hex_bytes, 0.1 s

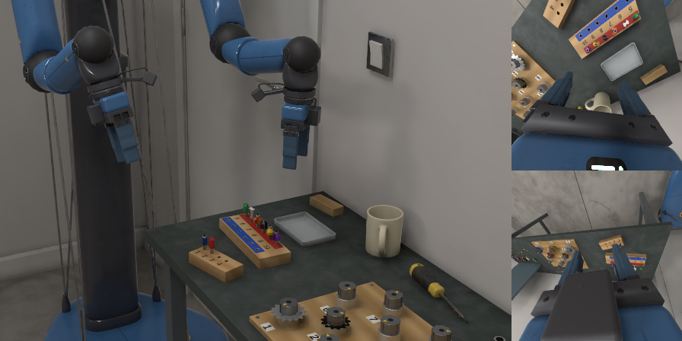R -248 611 1565, 28 94 -20, -39 30 87, 57. L 90 668 1709, -4 100 -4, 30 5 95, 84. Camera 1671, 0 38 93, 100 -1 0

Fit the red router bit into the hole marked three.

78B7EE80082E7DD69D70C81B7927EF7EB80AA351B4
